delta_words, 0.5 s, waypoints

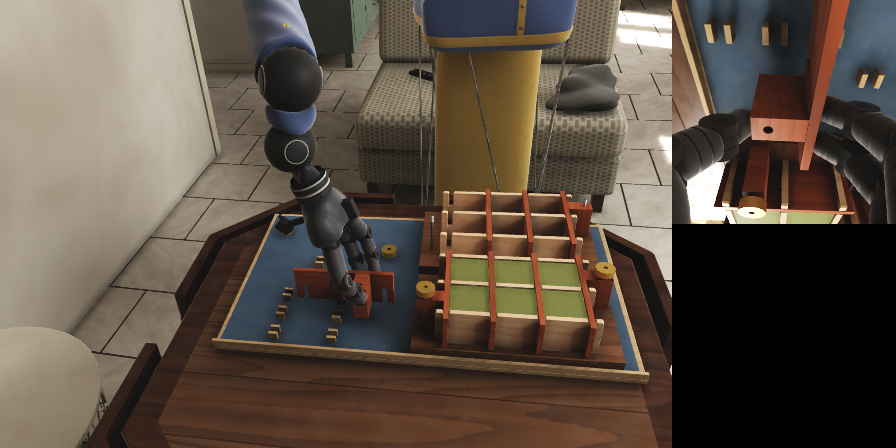R -12 648 772, 33 94 -7, 20 0 98, 44, tips 0 -33 176, 15 33 178, -15 33 178. Camera 1493, -5 57 82, 100 8 0

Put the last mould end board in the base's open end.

R right 45 up 68 away 45 tipaway 3 cw 30 tipleft 4 close 15t500525492i500482495m500482495
